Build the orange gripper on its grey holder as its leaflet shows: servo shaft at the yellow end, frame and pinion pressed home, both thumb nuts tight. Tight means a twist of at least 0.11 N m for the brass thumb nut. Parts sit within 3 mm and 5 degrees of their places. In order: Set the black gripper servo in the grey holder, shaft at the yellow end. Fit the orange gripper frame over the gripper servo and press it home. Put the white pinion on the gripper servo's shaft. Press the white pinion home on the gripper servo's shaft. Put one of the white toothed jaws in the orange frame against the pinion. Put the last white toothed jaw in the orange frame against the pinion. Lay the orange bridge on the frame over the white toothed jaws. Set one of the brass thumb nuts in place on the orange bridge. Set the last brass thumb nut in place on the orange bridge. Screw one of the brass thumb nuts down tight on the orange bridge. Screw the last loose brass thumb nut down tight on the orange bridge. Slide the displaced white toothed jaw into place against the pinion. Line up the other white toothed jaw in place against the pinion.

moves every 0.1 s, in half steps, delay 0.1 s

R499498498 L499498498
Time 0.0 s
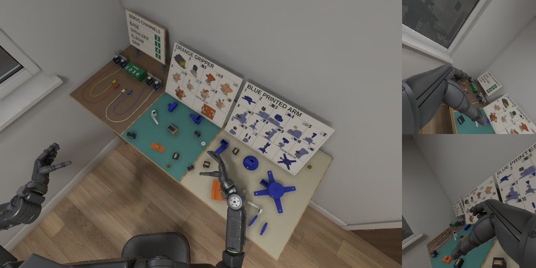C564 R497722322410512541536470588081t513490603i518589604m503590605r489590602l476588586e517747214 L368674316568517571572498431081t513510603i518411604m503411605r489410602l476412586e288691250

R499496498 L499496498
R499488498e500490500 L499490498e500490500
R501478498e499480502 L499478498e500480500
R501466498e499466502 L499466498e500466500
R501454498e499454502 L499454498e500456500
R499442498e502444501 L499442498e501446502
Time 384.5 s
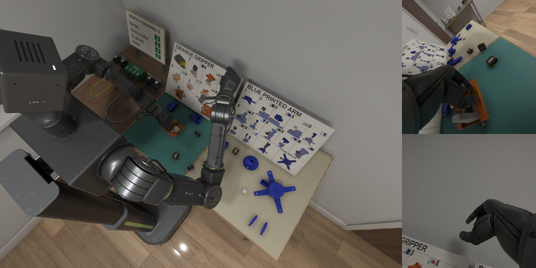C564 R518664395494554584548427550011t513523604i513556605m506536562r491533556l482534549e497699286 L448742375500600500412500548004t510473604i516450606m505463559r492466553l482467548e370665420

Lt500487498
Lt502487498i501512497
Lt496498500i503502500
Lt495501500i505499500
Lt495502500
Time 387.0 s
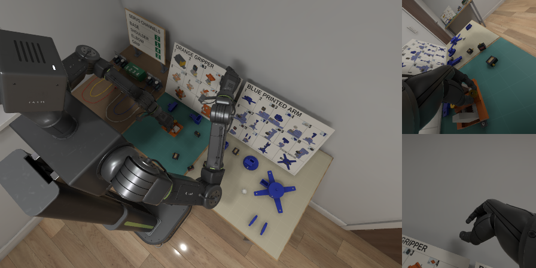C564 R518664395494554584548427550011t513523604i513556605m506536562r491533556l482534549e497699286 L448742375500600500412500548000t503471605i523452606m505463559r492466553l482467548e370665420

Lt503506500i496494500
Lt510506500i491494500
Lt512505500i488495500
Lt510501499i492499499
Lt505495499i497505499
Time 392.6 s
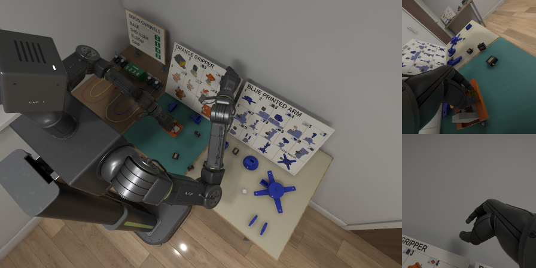C564 R518664395494554584548427550011t513523604i513556605m506536562r491533556l482534549e497699286 L448742375500600500412500548005t511473604i514449606m505463559r492466553l482467548e370665420

Lt500505500i501495499
hold
Lt501503500i499497500
Lt502502500i498499500
Lt503501500i497500500
Lt502499500i498502500
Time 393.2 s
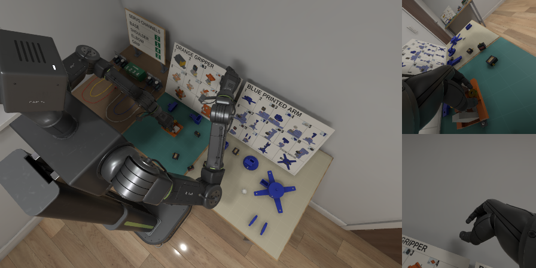C564 R518664395494554584548427550011t513523604i513556605m506536562r491533556l482534549e497699286 L448742375500600500412500548012t511478604i514444605m505463559r492466553l482467548e370665420

Lt502495500i500505500
Lt501489498i502511498
Lt501487497i502513497
Lt498489497i502512497
hold
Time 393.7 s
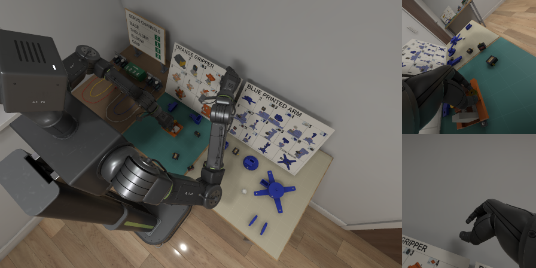C564 R518664395494554584548427550011t513523604i513556605m506536562r491533556l482534549e497699286 L448742375500600500412500548005t513474604i513449606m505463559r492466553l482467548e370665420

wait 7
Lt502491498i501509497
Lt502498499i500502499
Lt501504500i499496500
Lt500505500i499496500
hold
hold
Li500499500
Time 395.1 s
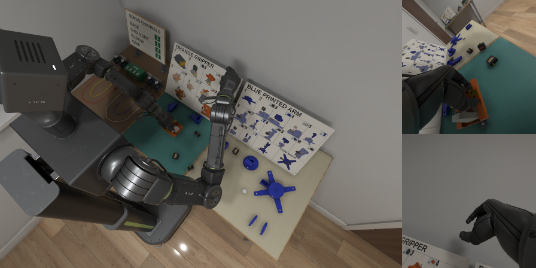C564 R518664395494554584548427550011t513523604i513556605m506536562r491533556l482534549e497699286 L448742375500600500412500548012t512479604i513445606m505463559r492466553l482467548e370665420

hold
Lm500500501
Lt500499500i500499500m500500503r500500502l500500501
Lm500501503
Lt500497500i500505499m500500503l500501502
Lt500495500i500506499m500500501
Li500506500
Lt500496500i500499500
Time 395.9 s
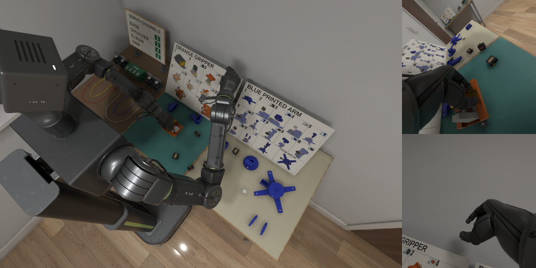C564 R518664395494554584548427550011t513523604i513556605m506536562r491533556l482534549e497699286 L448742375500600500412500548007t513475604i513448605m505464562r492466555l482468550e370665420

Lt500499500i500502500
Lt501495499i501506498m500500499r499500499l500499499
Lt501492498i502510497m500500497r500500497l501500498
hold
Lt500491497i501510497m500500497l501500498
Lm500500497r500500498l501500498
Lt501494498i501506498r500500498
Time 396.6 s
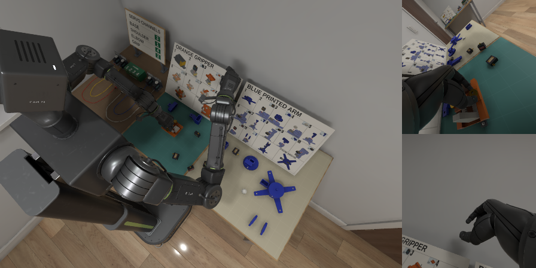C564 R518664395494554584548427550011t513523604i513556605m506536562r491533556l482534549e497699286 L448742375500600500412500548005t512474604i513449605m505463559r492466552l483467548e370665420

Lt501496499i501505499m500500497r499500498l500500498
Lr499499499
Lm500500499l499499500
Lm500500501
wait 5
Lt501492498i501508498m500500501r500500501
Lt500502500i500498500m500500502l500500501
Lt500505500i500495500r500500502l500500502
Lm500500502r500500502
